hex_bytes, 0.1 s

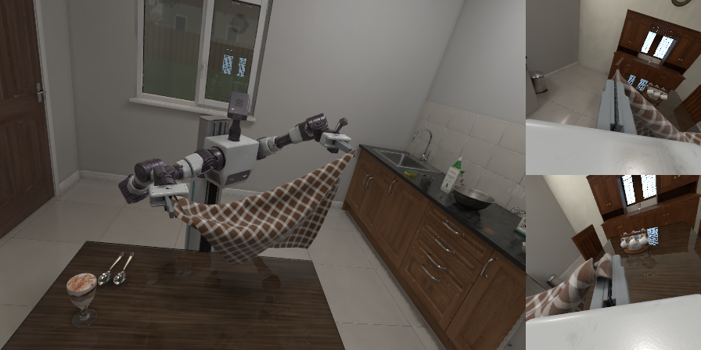R -166 438 674, 41 5 -91, -91 7 -41, 2. L 374 252 973, 36 5 -93, -93 -1 -36, 2. Camera 832, 7 38 92, 98 -18 0

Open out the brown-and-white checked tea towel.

8838AB88A7097F07F6FF06F87F788B8207DF800FFF
